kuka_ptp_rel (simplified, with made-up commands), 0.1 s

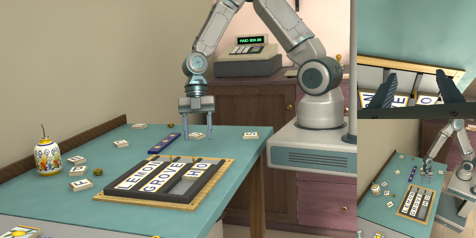R joints 11 32 53 125 -12 30 -69, 361 285 68, -14 30 -94, -90 -43 0, 60. Torso joints 561. Base. Camera -226 1309 398, 52 -82 -22, -85 -52 -8

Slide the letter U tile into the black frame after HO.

PTP_REL {A1 -1.63, A2 -2.74, A3 -4.04, A4 1.38, A5 1.34, A6 -2.02, A7 6.73}
